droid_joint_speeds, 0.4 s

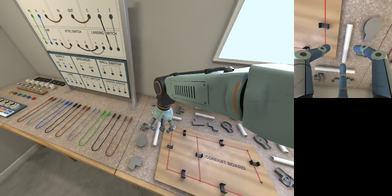R joints -30 5 104 -7 62 -28, 372 201 96, 0 -1 -100, 49 87 -1, 62, tips 0 -42 147, 32 18 147, -32 18 147. Torso joints 134. Base. Camera 70 224 543, 75 12 -65, 16 -99 0

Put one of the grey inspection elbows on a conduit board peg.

[-0.09, 0.20, -0.20, -0.01, 0.01, 0.54, 0.76, 0.000, 0.036, -0.008, -0.039, -0.023, -0.014, 0.039, -0.023, -0.014, 0.000, 0.000, 0.000, 0.000]
